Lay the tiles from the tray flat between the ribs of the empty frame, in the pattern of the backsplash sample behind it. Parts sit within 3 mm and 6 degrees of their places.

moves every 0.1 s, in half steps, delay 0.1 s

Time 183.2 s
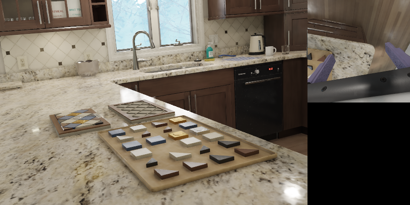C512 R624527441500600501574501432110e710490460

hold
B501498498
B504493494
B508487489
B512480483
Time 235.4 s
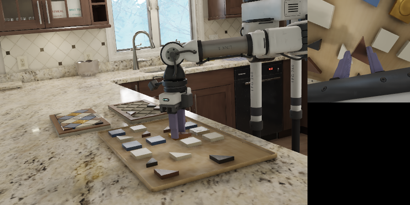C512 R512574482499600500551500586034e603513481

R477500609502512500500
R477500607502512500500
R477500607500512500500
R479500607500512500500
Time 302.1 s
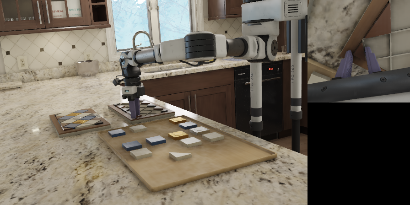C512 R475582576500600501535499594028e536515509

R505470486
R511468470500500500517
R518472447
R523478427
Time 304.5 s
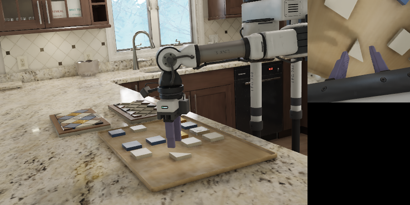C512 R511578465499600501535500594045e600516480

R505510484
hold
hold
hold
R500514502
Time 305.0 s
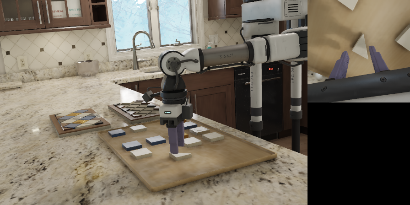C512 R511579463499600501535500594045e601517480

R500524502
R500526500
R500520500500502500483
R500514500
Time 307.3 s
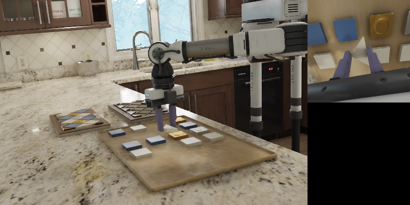C512 R505574500500600500591500541034e592514481

R479498615500556500500
R479498615500556500500e435510511
R479500615500556500500e433510513
R479502613502556500500
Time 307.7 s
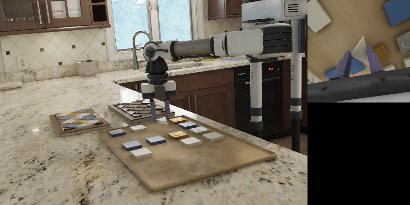C512 R500574525500600500600500501034e579515483

R479500613502556500500
R479500615500556500500
R479498615500556500500
R479500613500556500500
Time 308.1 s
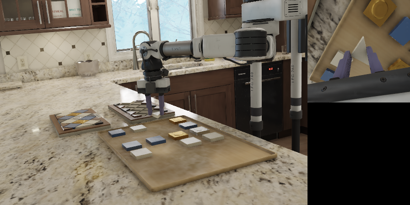C512 R497574546500600500594500465034e566515488

R479502613502556500500
R479506613502556500500
R481514601502556500500
R484520585500554500500
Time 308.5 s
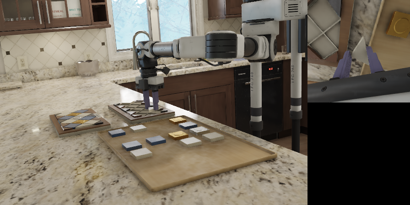C512 R492575570500600501572500430034e548515498

R489522560500546500500
R492518538500534500500
R497510518502518500500
hold
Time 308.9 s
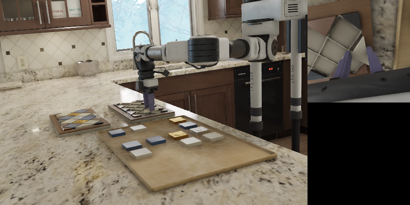C512 R490579584501600501543500410034e537518507

R500500500500500502500
hold
hold
R500508498
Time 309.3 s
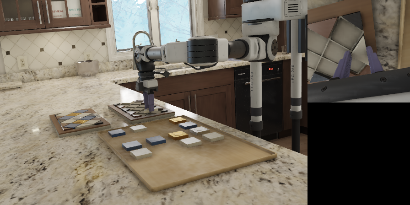C512 R490579585500600501542501409034e537518507

R500514498
R500514500
R500512502500498500500
R500508500
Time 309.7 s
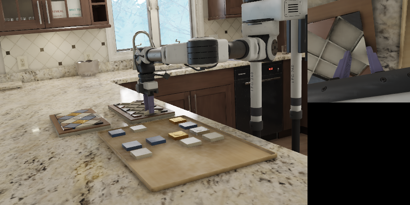C512 R490582584500600501542501409034e537519507

R500506500
hold
hold
R500502500500500500510
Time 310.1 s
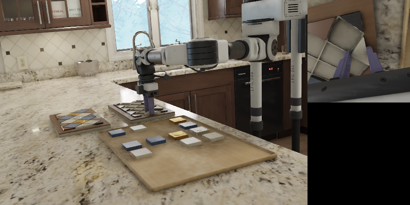C512 R490583584500600501543501410034e537520507

R500502500500500500506
hold
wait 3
R500490500
R502480498
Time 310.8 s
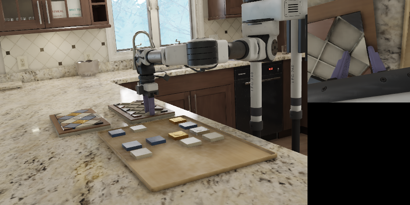C512 R490583585500600501543501410040e537520507

R508470490
R517466481500502500520e519492483
R530470465e536494468
R544480452
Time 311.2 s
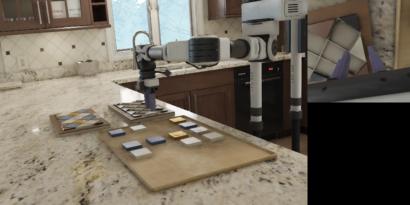C512 R492577582500600501542501409040e541517503

R555488440
R561492435
R563500431500502498500
R561506431
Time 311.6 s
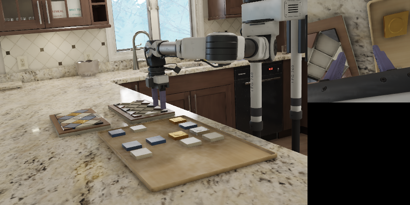C512 R504574569500600501542501409060e557516492

R557514439
R548520448
R534522463
R521518477500502500500
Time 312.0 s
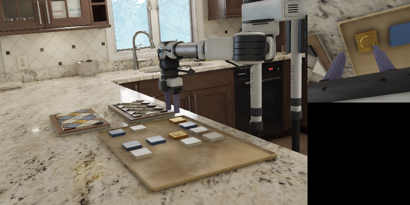C512 R515578557500600501541501409060e573518485

R508512490
hold
R500500500
hold
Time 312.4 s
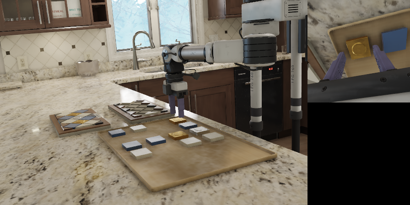C512 R517580555500600501541501409060e575519484

R500502500
R500512500
R500524500
R500526500
R500520500500500500484
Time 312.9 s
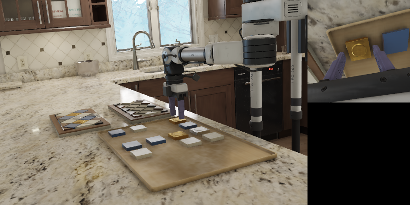C512 R517582555500600501541501409060e575520484

R500512500
R500506500
hold
R500502500
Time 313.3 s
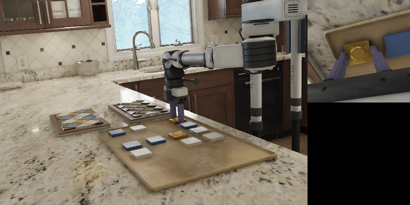C512 R517585555500600501541501409049e574522484

hold
R500502500500500500494
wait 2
R500490500
R500476502
R492464510500510500500
R483460523500520500500
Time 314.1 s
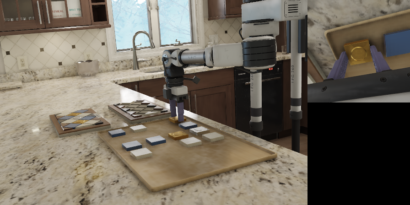C512 R517582555500600501540501408049e573520485

R468466541500528500500
R457476556500532500500
R447484568500534500500e412500542
R441492575500534500500
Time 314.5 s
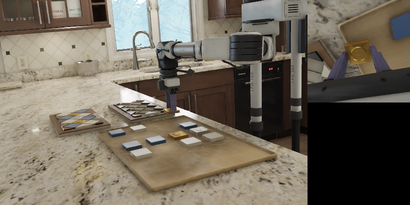C512 R510575564501600501520501402049e559517491

R438498579500534500500
R438500581500534502500
R436502581500534502500
R438506579500534502500
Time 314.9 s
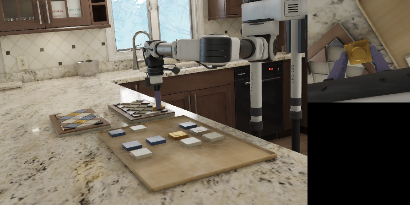C512 R498575579501600500498501400049e544517501

R445512572500532500500
R455516560502532500500
R468516543502528500500
R479514525500520502500
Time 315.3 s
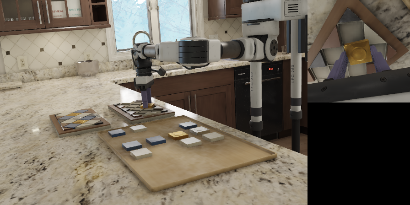C512 R486577596501600501471501404049e529519517

R489508512500512502500
hold
hold
hold
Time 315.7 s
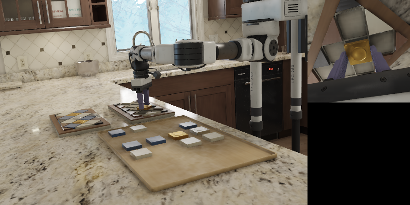C512 R484579598501600501464501407049e528520518

R502508500
R502518500
R500520500
R500516500500500500510
